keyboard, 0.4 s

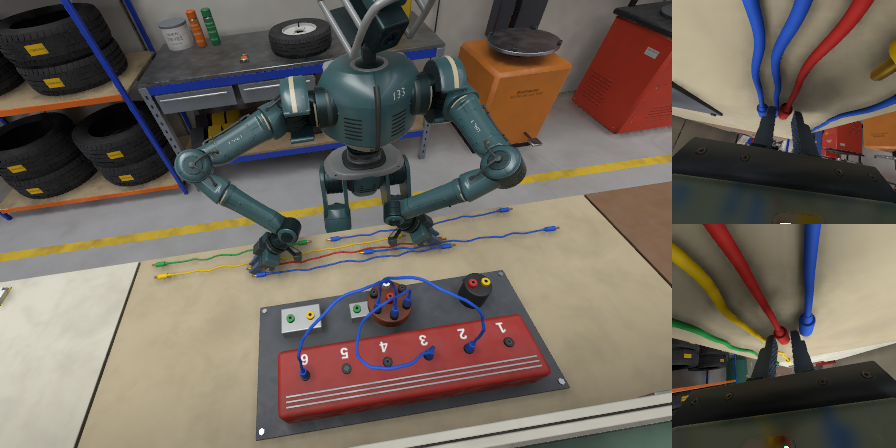R -331 815 524, -70 71 -11, 15 -1 -99, 20. L 270 811 606, 72 69 6, -9 1 100, 23. Base. Camera 832, -6 76 64, 100 8 0

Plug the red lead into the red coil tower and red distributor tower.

R> d9 w2
